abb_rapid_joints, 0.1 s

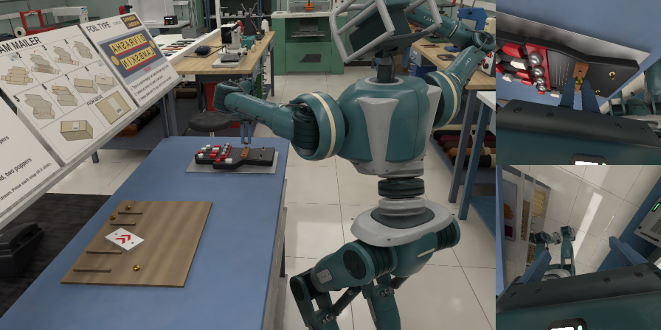R joints 149 66 -107 112 -53 115 -130, 312 -310 321, 0 0 -100, 0 -100 0, 110. L joints 97 23 -105 65 104 -106 7, 508 199 75, -34 23 -91, -56 -83 0, 14. Torso joints 317. Base. Camera -787 800 646, 82 -38 -43, -44 -90 -5
T_ROB_R: MoveAbsJ [148.6,66.2,-107.0,111.6,-53.4,115.1,-129.7], vmax, fine, tool0;
T_ROB_R: g_MoveTo 110.0;
T_ROB_L: MoveAbsJ [97.1,22.7,-105.0,65.5,104.0,-106.0,7.2], vmax, fine, tool0;
T_ROB_L: g_MoveTo 14.0;
Set_torso [317.1];
Set_base [0.0,0.0,0.0];

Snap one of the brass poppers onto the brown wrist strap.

T_ROB_L: MoveAbsJ [96.4,22.7,-105.1,65.4,103.6,-105.4,7.2], vmax, fine, tool0;
T_ROB_L: g_MoveTo 6.8;
Set_base [0.0,0.1,0.0];
